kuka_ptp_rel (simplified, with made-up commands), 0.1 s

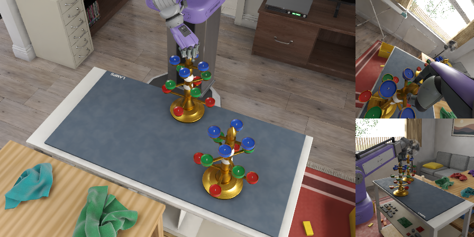R joints -30 103 60 27 -79 -48, 511 374 310, -1 -1 -100, 20 98 -1, 8, tips 15 27 121, 16 66 123, 6 34 83, -8 30 75, -18 31 67. Torso joints 686. Base. Camera 1417 889 1163, -55 -35 -76, -53 85 0

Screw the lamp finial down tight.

PTP_REL {A1 -2.61, A2 0.22, A3 -10.3, A4 -9.36, A5 2.77, A6 15.60}
GRIP(0.0)
SET_middle({middle_x 0.0, middle_y -0.7, middle_z -1.1})
SET_little({little_x 0.3, little_y -0.3, little_z -1.0})
